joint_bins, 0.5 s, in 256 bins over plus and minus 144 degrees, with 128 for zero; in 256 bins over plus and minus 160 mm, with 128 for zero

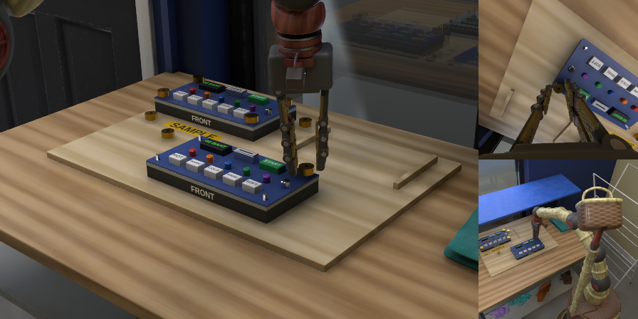R joints -23 26 24 71 -1 54 -26, 674 266 77, 8 1 -100, -76 65 -5, 30. Torso joints 51. Base. Camera -6 -603 589, 49 76 -42, 83 -55 -3

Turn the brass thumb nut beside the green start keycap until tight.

128 128 128 128 128 128 71 57 128 128 128 128
